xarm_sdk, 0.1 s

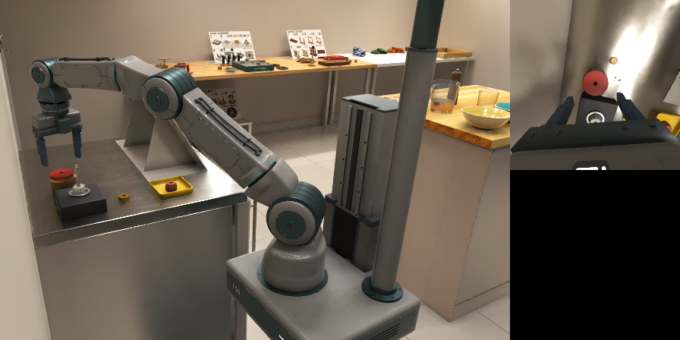R 442 -534 117, 1 -1 -100, -96 -26 -1, 80. Base. Camera 613 666 552, -51 -77 -38, -84 54 3
arm.set_servo_cartesian([441.7, -534.4, 117.3, -179.5, -1.0, -74.7])
arm.set_gripper_position(621)
base.move(0.0, 0.0, 0.0)

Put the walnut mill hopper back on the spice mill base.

arm.set_servo_cartesian([444.5, -551.0, 100.1, -179.9, -0.7, -79.7])
